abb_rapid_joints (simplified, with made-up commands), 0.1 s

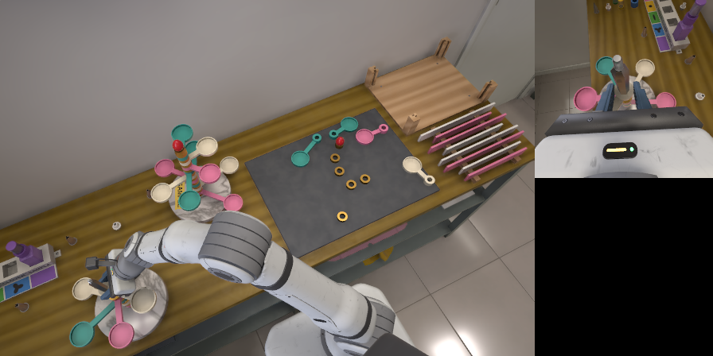R joints -47 35 105 87 26 64, 436 540 210, 7 71 -71, 100 -9 1, 33. Torso joints 611. Base. Camera 33 199 1193, 46 -17 -87, -42 -91 -5
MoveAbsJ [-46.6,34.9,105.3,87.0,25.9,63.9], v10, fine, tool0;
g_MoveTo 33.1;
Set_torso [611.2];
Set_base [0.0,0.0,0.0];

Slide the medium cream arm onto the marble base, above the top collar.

MoveAbsJ [-46.6,38.3,105.8,94.9,25.8,55.1], v400, fine, tool0;
g_MoveTo 28.2;
